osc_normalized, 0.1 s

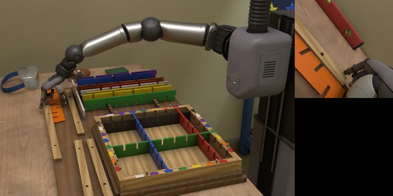R 702 -264 34, -1 0 -100, 100 2 -1, 51, tips 12 -4 105, 12 82 106, 5 37 59, -8 34 53. Base. Camera 751 1098 636, -26 -88 -40, -96 29 0

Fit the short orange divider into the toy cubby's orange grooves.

[0.000, -0.028, -0.001, 0.000, 0.000, 0.000, -0.29, -0.002, -0.007, 0.002, 0.000, 0.000, 0.000, 0.000, 0.000, 0.000, 0.000, 0.000, 0.000, 0.000, 0.000, 0.000]
